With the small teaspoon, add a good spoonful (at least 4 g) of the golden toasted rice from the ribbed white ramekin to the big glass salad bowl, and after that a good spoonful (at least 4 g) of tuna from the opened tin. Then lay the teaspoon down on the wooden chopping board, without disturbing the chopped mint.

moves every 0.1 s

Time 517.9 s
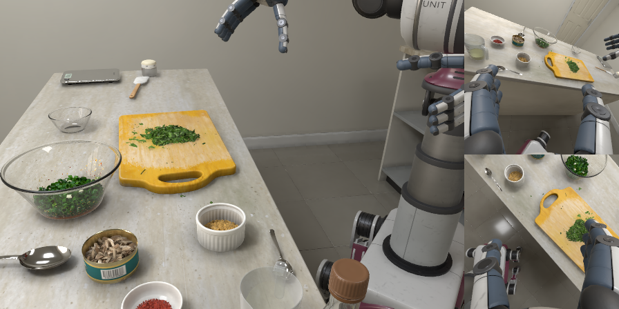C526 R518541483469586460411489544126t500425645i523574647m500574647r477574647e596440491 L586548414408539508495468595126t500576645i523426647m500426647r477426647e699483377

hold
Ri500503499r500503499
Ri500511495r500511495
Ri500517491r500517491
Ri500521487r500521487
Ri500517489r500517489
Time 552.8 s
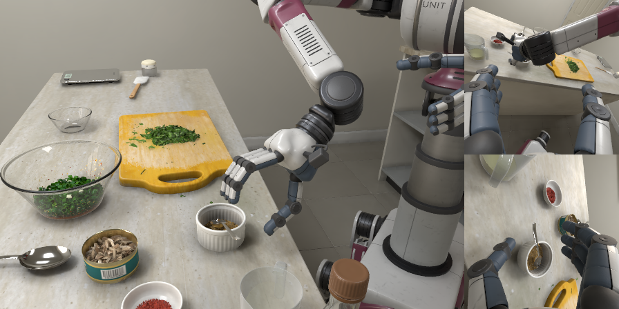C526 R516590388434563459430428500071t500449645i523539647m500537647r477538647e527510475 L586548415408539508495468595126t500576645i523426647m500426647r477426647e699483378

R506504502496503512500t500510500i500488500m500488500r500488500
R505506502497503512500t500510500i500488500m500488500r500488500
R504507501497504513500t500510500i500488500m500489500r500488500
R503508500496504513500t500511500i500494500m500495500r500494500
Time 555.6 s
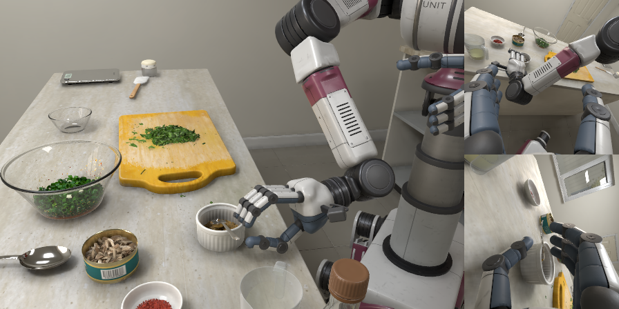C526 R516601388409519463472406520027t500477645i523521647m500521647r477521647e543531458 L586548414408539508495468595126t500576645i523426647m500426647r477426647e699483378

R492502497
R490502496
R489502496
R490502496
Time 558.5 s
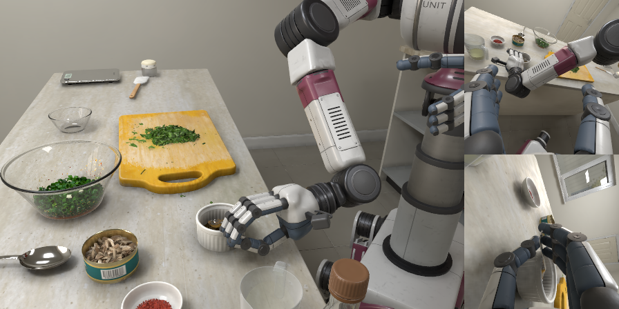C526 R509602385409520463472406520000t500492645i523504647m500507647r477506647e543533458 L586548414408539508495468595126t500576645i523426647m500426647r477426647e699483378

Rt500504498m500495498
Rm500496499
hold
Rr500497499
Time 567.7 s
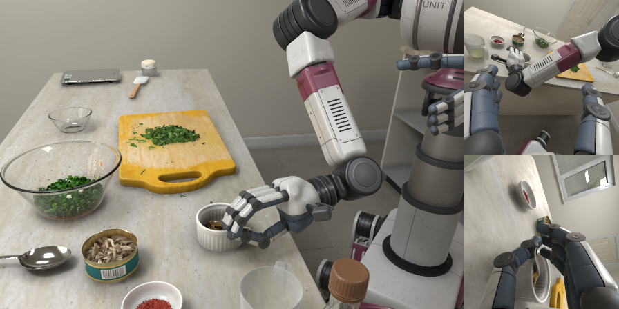C526 R509598385409519463472406520000t500492645i523502646m500506648r477502646e542530458 L586548414408539508495468595126t500576645i523426647m500426647r477426647e699483378

Rm500497498
hold
hold
Rm500497499
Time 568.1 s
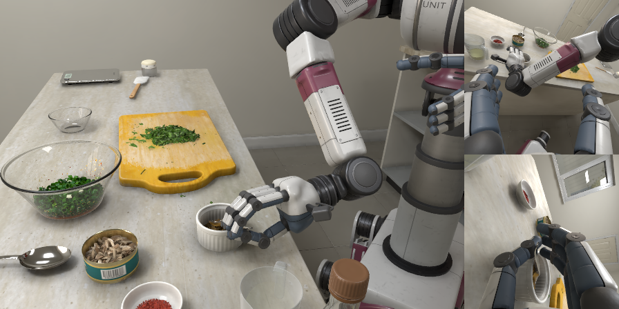C526 R509598385409519463472406520000t500492645i523502646m500506648r477502646e542530458 L586548414408539508495468595126t500576645i523426647m500426647r477426647e699483378

hold
hold
hold
hold
hold
hold
hold
hold
hold
Rm500496499
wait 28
R501501501500499501500t500501499i500502500m500498499r500502500
R501503501500498501500t500494500i500509501m500505499r500509501
R502505501500497500500t500487500i500515501m500513500r500515501
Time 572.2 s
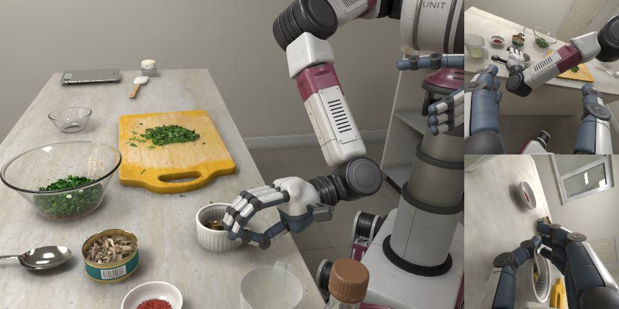C526 R510599385409519462472406519000t500492645i523503646m500507648r477503646e542530458 L586548414408539508495468595126t500576645i523426647m500426647r477426647e699483378

R502506502500496500500t500486500i500517500m500511499r500515500
R504505503500494501500i500512500m500511500r500512500e494502506
R505505504499492501500i500507500
R506504505499491501500
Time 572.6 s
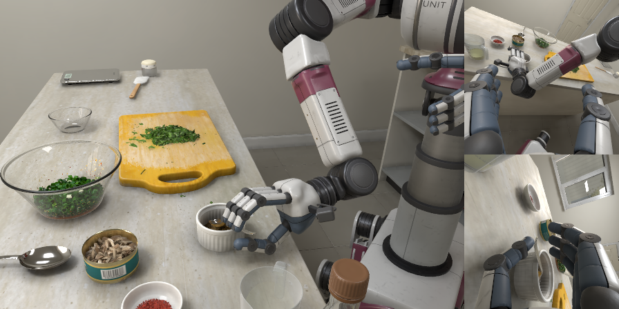C526 R511601386413518454472406517024t500478645i523520646m500520647r477520646e540530460 L586548415408539508495468595126t500576645i523426647m500426647r477426647e699483377

R507503505499490501500
R506502503499491501500
R504501503500493501500
R502501502500496501500
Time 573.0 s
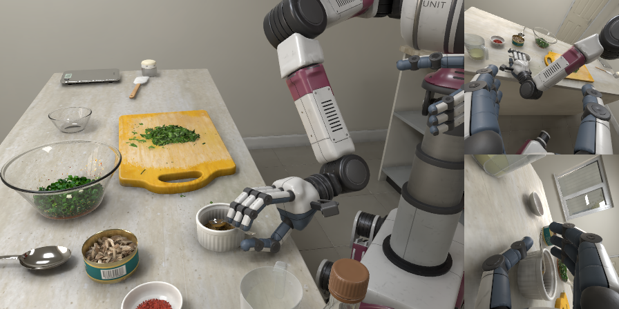C526 R514602388419516443471405515027t500477645i523521647m500521647r477521647e538529462 L586548414408539508495468595126t500576645i523426647m500426647r477426647e699483377

hold
hold
hold
hold
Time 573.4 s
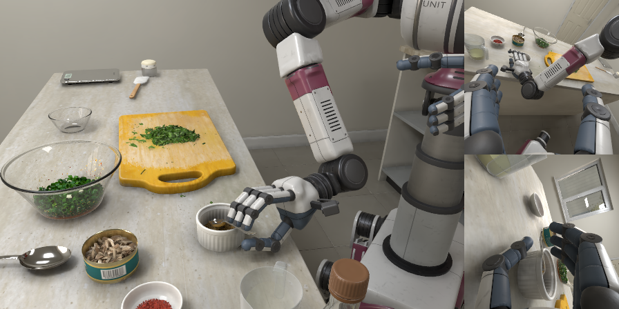C526 R514602388420516442471405514027t500477645i523521647m500521647r477521647e537529463 L586548414408539508495468595126t500576645i523426647m500426647r477426647e699483377

hold
hold
hold
hold
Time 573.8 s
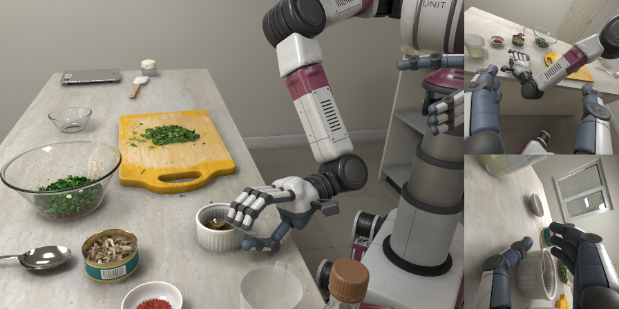C526 R514602388420516442471405514027t500477645i523521647m500521647r477521647e537529463 L586548414408539508495468595126t500576645i523426647m500426647r477426647e699483377

hold
hold
hold
hold
hold
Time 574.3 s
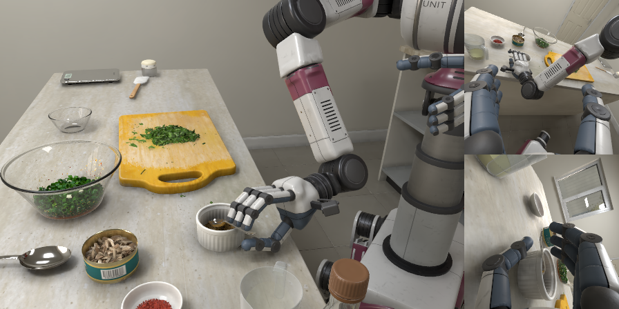C526 R514602388420516442471405514027t500477645i523521647m500521647r477521647e537529463 L586548415408539508495468595126t500576645i523426647m500426647r477426647e699483377

hold
R501499501500499500500
R502499502500497501500
hold
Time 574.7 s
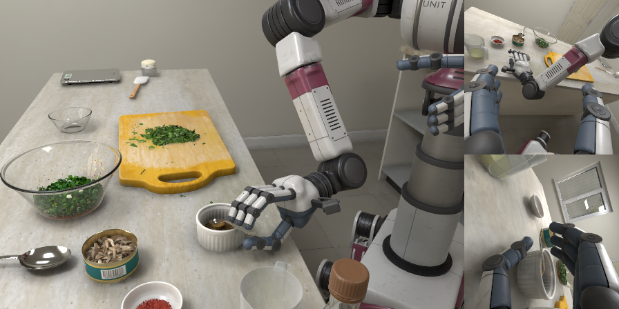C526 R515602388421515441472405514027t500477645i523521647m500521647r477521647e537528463 L586548414408539508495468595126t500576645i523426647m500426647r477426647e699483377

hold
hold
hold
hold
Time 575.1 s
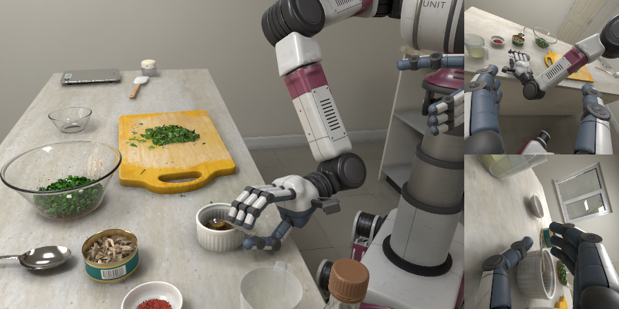C526 R515602388421515440472405514027t500477645i523521647m500521647r477521647e537528463 L586548414408539508495468595126t500576645i523426647m500426647r477426647e699483377

hold
hold
hold
Rt500504500i500495500m500494500r500495500
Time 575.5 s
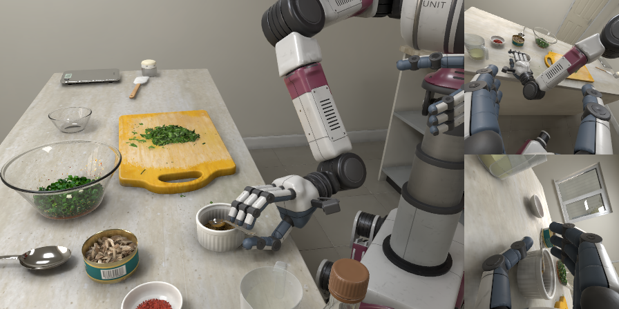C526 R515602388421515440472405514027t500477645i523521647m500521647r477521647e537528463 L586548414408539508495468595126t500576645i523426647m500426647r477426647e699483377

hold
Rt500504500i500495500m500494500r500495500
Rt500504500i500495500m500494499r500495500
Rt500504500i500495500m500494499r500495500
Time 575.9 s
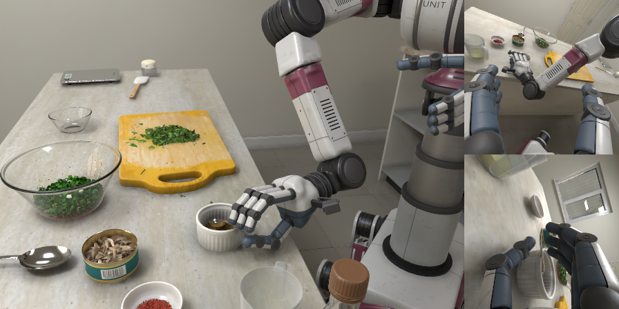C526 R515602388421515440472405514015t500482645i523515647m500514647r477515647e537528463 L586548414408539508495468595126t500576645i523426647m500426647r477426647e699483377

Rt500504500i500495500m500494500r500495500
Rt500504500i500495500r500495500
Rt500504500i500495500m500496500r500495500
Rt500504500i500495500m500495500r500495500
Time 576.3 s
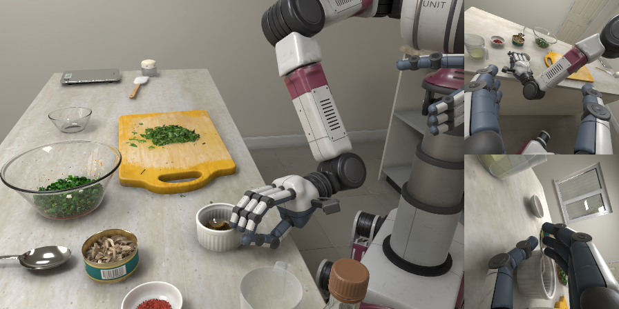C526 R515602388421515440472405514005t500486645i523509647m500508647r477509647e537528463 L586548414408539508495468595126t500576645i523426647m500426647r477426647e699483377

Rt500504500i500495500m500495500r500495500
Rt500504500i500495500r500495500
Rt500504501i500499500
Rt500502499i500498499m500498499r500498499
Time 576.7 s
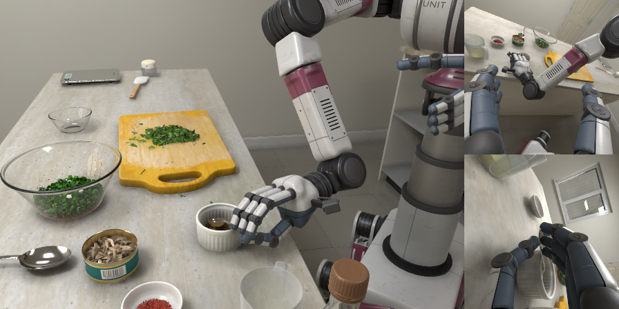C526 R515602388421515440472405514000t500488645i523507648m500505647r477506647e537528463 L586548415408539508495468595126t500576645i523426647m500426647r477426647e699483377

Rt500504498i500497498m500497498r500498498
hold
Ri500498499m500498499
hold
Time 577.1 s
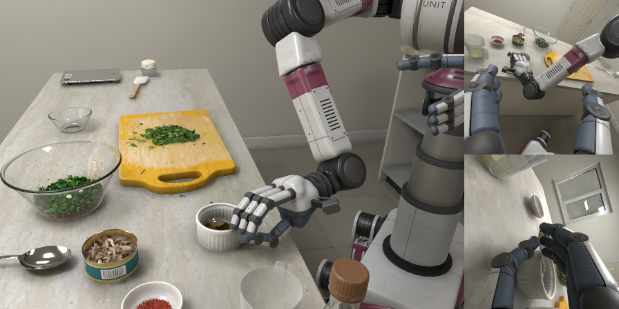C526 R515602388421515440472405514000t500489645i523506647m500505646r477507646e537528463 L586548414408539508495468595126t500576645i523426647m500426647r477426647e699483377

hold
hold
hold
hold
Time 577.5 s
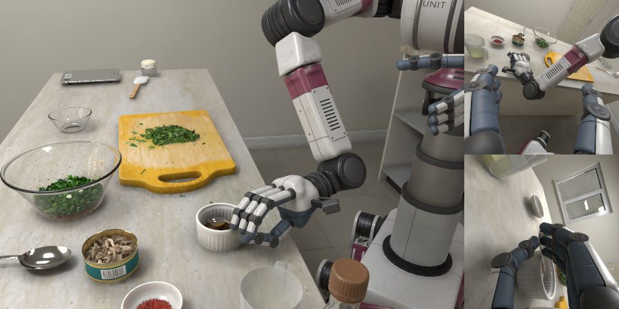C526 R515602388421515440472405514000t500489645i523506647m500505646r477507646e537528463 L586548414408539508495468595126t500576645i523426647m500426647r477426647e699483377

R500498500t500506498i500497499m500497499r500496499
R500496500t500506497
R500493500t500507497i500496499m500496499
R500491500i500496499m500496499r500497499
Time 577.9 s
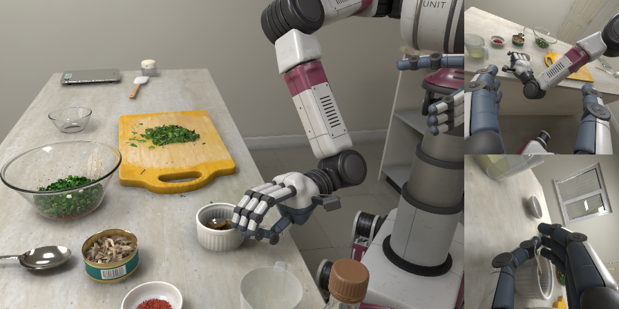C526 R515600388421515440472405514000t500492644i523503646m500505647r477503646e537527463 L586548414408539508495468595126t500576645i523426647m500426647r477426647e699483377

R500492500
R500495500m500495498
hold
R500499500r500499500
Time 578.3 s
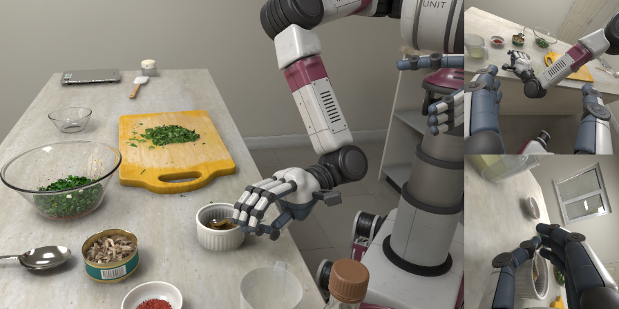C526 R515598388421515440472405514000t500492644i523501645m500505647r477502645e536525463 L586548414408539508495468595126t500576645i523426647m500426647r477426647e699483377

hold
Rt500501500i500502501m500497499r500502501
Rr500502501
Rt500501500
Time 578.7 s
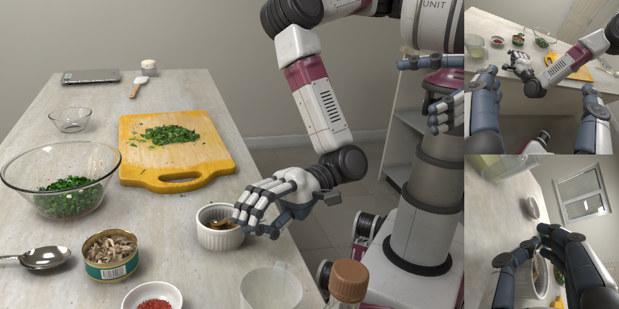C526 R515598388421515440472405514000t500491644i523502646m500505647r477503646e536525463 L586548414408539508495468595126t500576645i523426647m500426647r477426647e699483377

hold
hold
hold
hold
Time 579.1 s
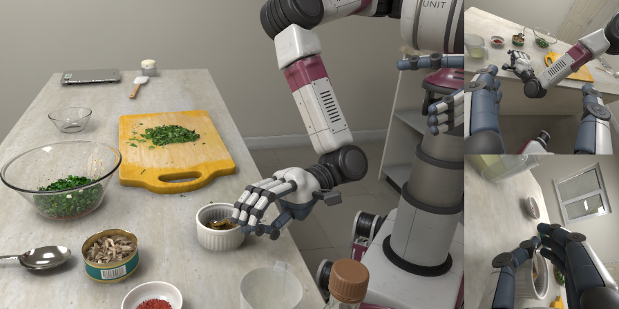C526 R515598388421515440472405514000t500491644i523503646m500505647r477503646e536525463 L586548414408539508495468595126t500576645i523426647m500426647r477426647e699483377

hold
hold
hold
hold
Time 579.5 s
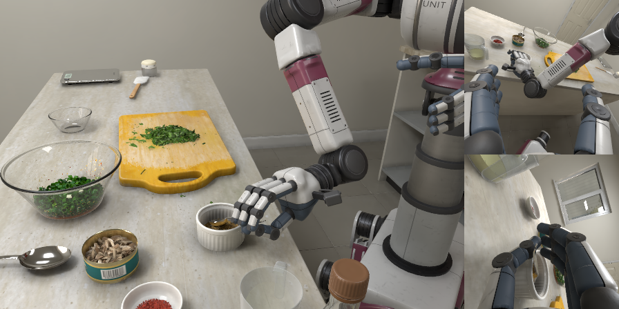C526 R515598388421515440472405514000t500491644i523503646m500505647r477503646e536525463 L586548414408539508495468595126t500576645i523426647m500426647r477426647e699483377

hold
hold
hold
hold
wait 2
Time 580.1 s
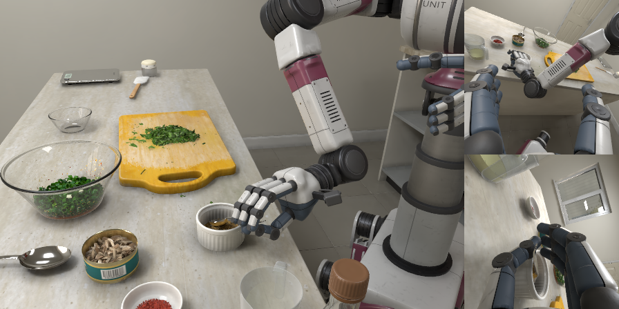C526 R515598388421515440472405514000t500491644i523503646m500505647r477503646e536525463 L586548414408539508495468595126t500576645i523426647m500426647r477426647e699483377

hold
hold
hold
hold
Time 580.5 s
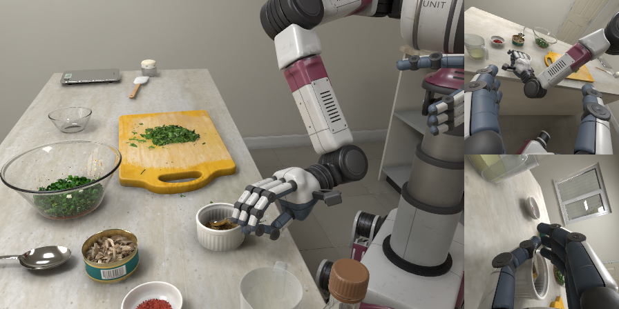C526 R515598388421515440472405514000t500491644i523503646m500505647r477503646e536525463 L586548414408539508495468595126t500576645i523426647m500426647r477426647e699483377

hold
hold
hold
hold
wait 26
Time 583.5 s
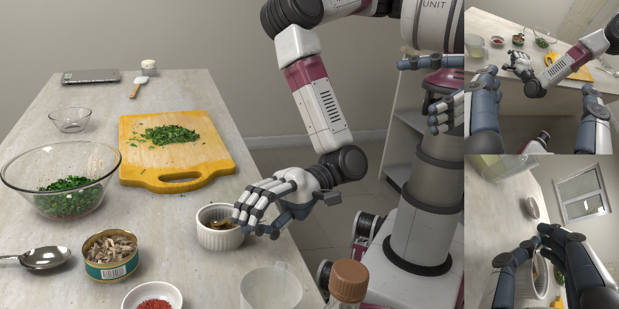C526 R515598388421515440472405514000t500491644i523503646m500505647r477503646e536525463 L586548414408539508495468595126t500576645i523426647m500426647r477426647e699483377

R500501501500499500500m500498499
R501503502500498500500t500497500i500506500m500503499r500506500
R501505502500497500500t500492501i500513501m500509500r500512501
R502506502500497500500t500490500i500515500m500509499r500514500
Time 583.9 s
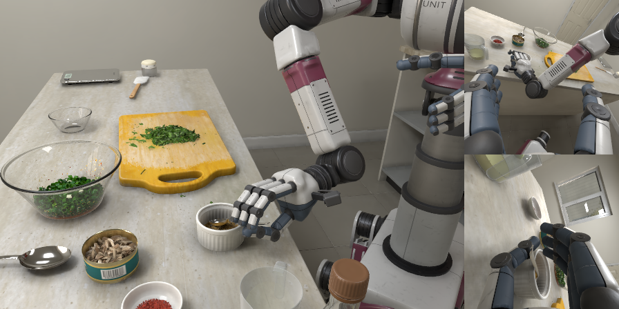C526 R515599389423515438471405513006t500487645i523510646m500510647r477510646e536525464 L586548415408539508495468595126t500576645i523426647m500426647r477426647e699483377

R503506504500496500500t500491500m500511500
R503505505499495500500i500506500m500507500r500506500
R503504506499493500500
R504503506499491501500
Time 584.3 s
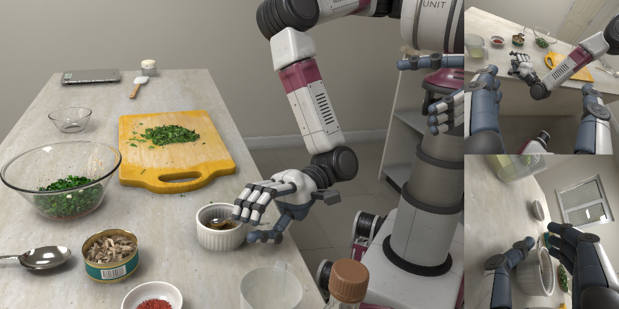C526 R517601391429514431470405511021t500480645i523518646m500518647r477518646e534526465 L586548414408539508495468595126t500576645i523426647m500426647r477426647e699483377

R505502507499491501500
R505502507499491500500
R504502506499492500500
R503501505499494500500
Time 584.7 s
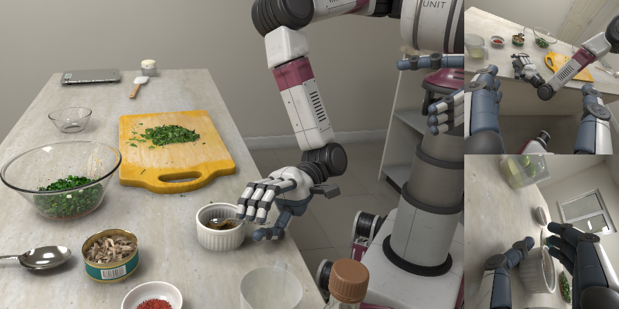C526 R519602394437513423470405509021t500480645i523518646m500518647r477518646e532525468 L586548415408539508495468595126t500576645i523426647m500426647r477426647e699483377

R502501503
hold
hold
hold
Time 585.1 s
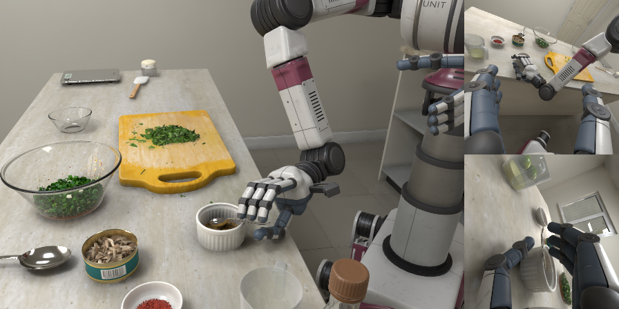C526 R519602394438512422470405509021t500480645i523518646m500518647r477518646e531525468 L586548414408539508495468595126t500576645i523426647m500426647r477426647e699483377

hold
hold
hold
hold
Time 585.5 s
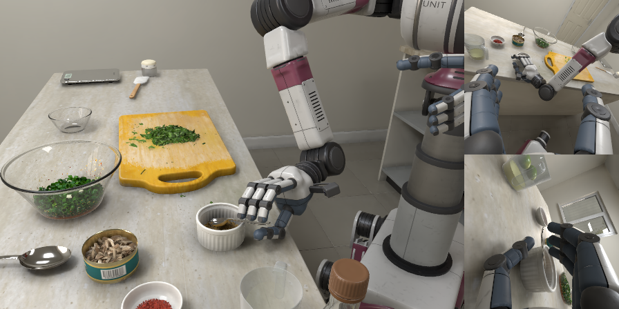C526 R519602394438512422470405509021t500480645i523518646m500518647r477518646e532525468 L586548414408539508495468595126t500576645i523426647m500426647r477426647e699483377

hold
hold
hold
hold
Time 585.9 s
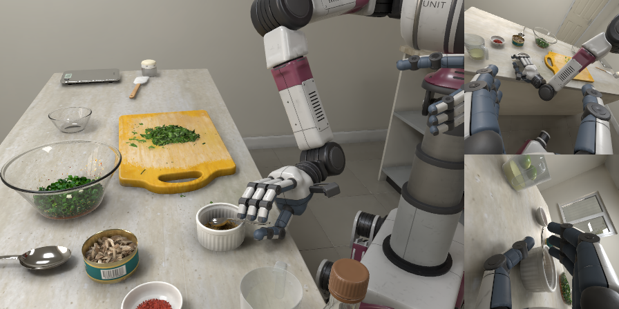C526 R519602394438512422470405509021t500480645i523518646m500518647r477518646e532525468 L586548415408539508495468595126t500576645i523426647m500426647r477426647e699483377

hold
hold
hold
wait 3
R500499502499498502500
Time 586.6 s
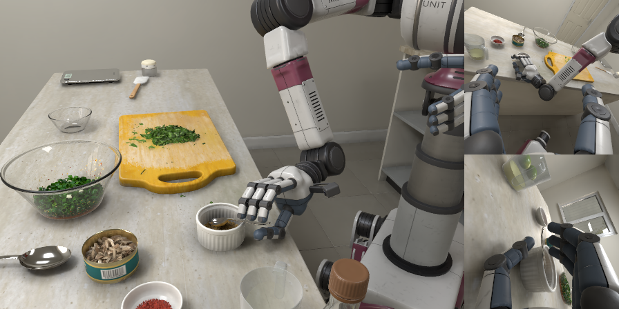C526 R519602394438512422470405509021t500480645i523518646m500518647r477518646e532525468 L586548414408539508495468595126t500576645i523426647m500426647r477426647e699483377

R501498503497496503500
R501499503
R500500501499498501500
R500500500500499500500
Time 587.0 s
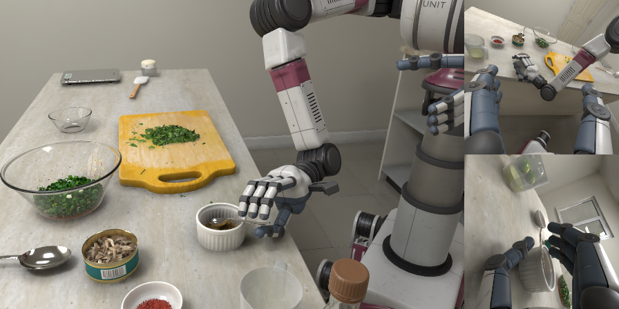C526 R519602395441509419472405510021t500480645i523518646m500518647r477518646e531525469 L586548415408539508495468595126t500576645i523426647m500426647r477426647e699483377

hold
hold
hold
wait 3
Rt500504500i500496500m500495500r500496500
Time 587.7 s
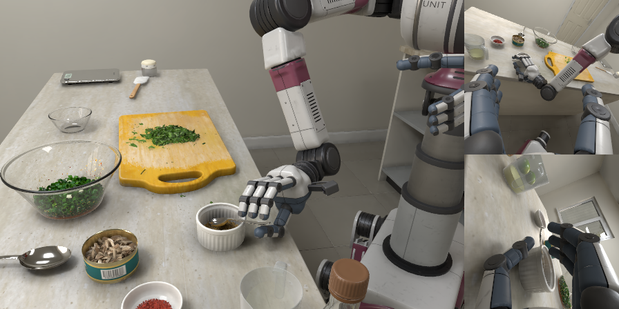C526 R519602395442509419472405510021t500480645i523518646m500518647r477518646e531525469 L586548414408539508495468595126t500576645i523426647m500426647r477426647e699483377

hold
Ri500495500m500495500r500495500
Rt500504500i500495500m500495500r500495500
Rt500504500i500495500m500495500r500495500
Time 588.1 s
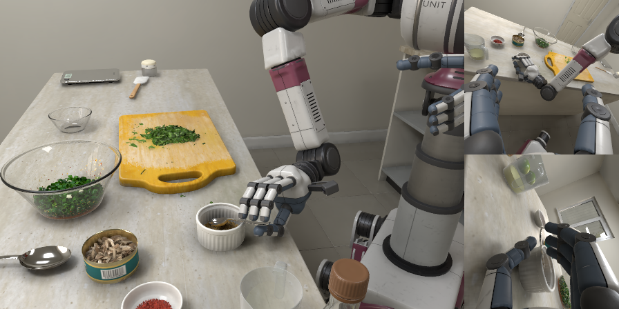C526 R519602395442509419472405510012t500483645i523513646m500513647r477513646e531525469 L586548415408539508495468595126t500576645i523426647m500426647r477426647e699483377

Rt500504500i500495500m500495500r500495500
Rt500504500i500495500m500495500r500495500
Rt500504500i500495500m500495500r500495500
Rt500504501i500495500m500495500r500495500
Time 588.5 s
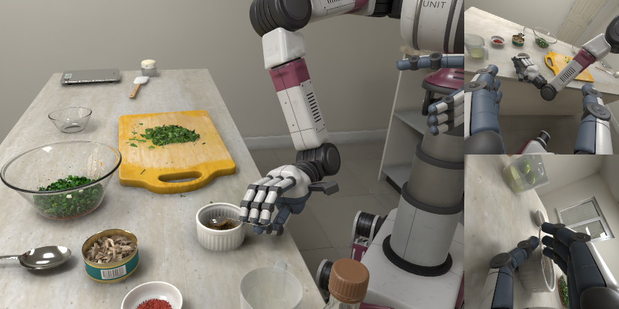C526 R519602395442509419472405510002t500488645i523508647m500507647r477508647e531525469 L586548415408539508495468595126t500576645i523426647m500426647r477426647e699483377

Rt500499500i500499500m500499500r500499500
Rt500503499i500499499m500499499r500499499
Rt500504498r500498499
Rt500506498i500497499m500497499r500497499
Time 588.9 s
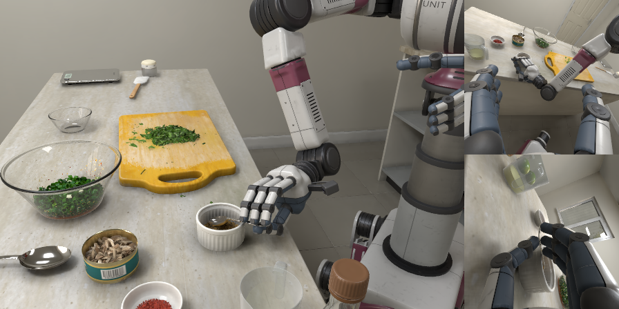C526 R519602395442509419472405510000t500488645i523507647m500506647r477507647e531525469 L586548415408539508495468595126t500576645i523426647m500426647r477426647e699483377

Rt500505498
hold
Rr500497499
hold
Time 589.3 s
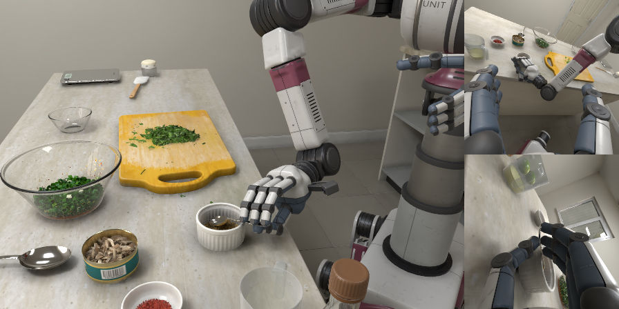C526 R519602395442509419472405510000t500489645i523507647m500505647r477507647e531525469 L586548415408539508495468595126t500576645i523426647m500426647r477426647e699483377

Rr500496498
R500498499t500505498i500496499
R499495499
R499493498i500496498r500497499
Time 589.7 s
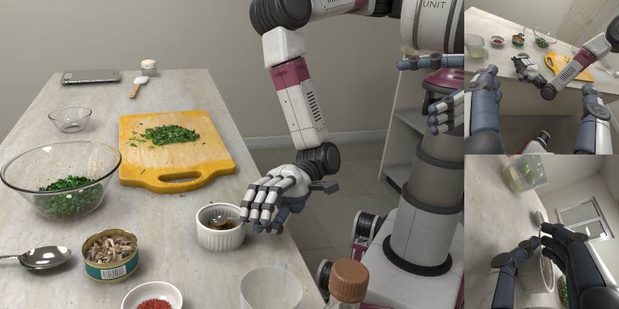C526 R519601395442509419472405510000t500489645i523507647m500505647r477506646e531524469 L586548414408539508495468595126t500576645i523426647m500426647r477426647e699483377

R498492498
R499493498
R499494499
hold
